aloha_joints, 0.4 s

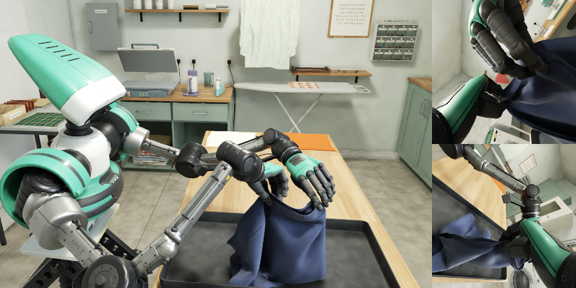R joints 69 40 -35 98 82 -79 -34, 551 -119 422, 34 8 -94, 26 95 18, 0, tips 15 50 123, 22 62 126, 4 60 126, -13 54 122, -28 56 109. L joints 72 -2 -30 58 67 -55 -60, 675 -118 420, 54 -39 -75, -5 87 -49, 0, tips 17 -45 122, 21 -58 127, 4 -53 126, -13 -47 122, -28 -49 109. Torso joints 286. Base. Camera 484 -904 879, -8 93 -37, 100 8 0
[1.260, -0.040, -0.530, 1.018, 1.168, -0.956, -1.054, 0.00, 0.017, -0.045, 0.122, 0.021, -0.058, 0.127, 0.004, -0.053, 0.126, -0.013, -0.047, 0.122, -0.028, -0.049, 0.109, 1.203, 0.690, -0.604, 1.714, 1.432, -1.385, -0.596, 0.00, 0.015, 0.050, 0.123, 0.022, 0.062, 0.126, 0.004, 0.060, 0.126, -0.013, 0.054, 0.122, -0.028, 0.056, 0.109, 0.286, 0.000, 0.000, 0.000]

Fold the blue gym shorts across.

[1.263, -0.041, -0.530, 1.013, 1.169, -0.956, -1.057, 0.00, 0.019, -0.069, 0.110, 0.019, -0.034, 0.117, 0.005, -0.044, 0.121, -0.013, -0.047, 0.122, -0.028, -0.049, 0.109, 1.205, 0.689, -0.605, 1.713, 1.432, -1.387, -0.595, 0.00, 0.019, 0.078, 0.108, 0.020, 0.043, 0.119, 0.005, 0.050, 0.121, -0.013, 0.054, 0.122, -0.028, 0.056, 0.109, 0.286, 0.000, 0.000, 0.000]
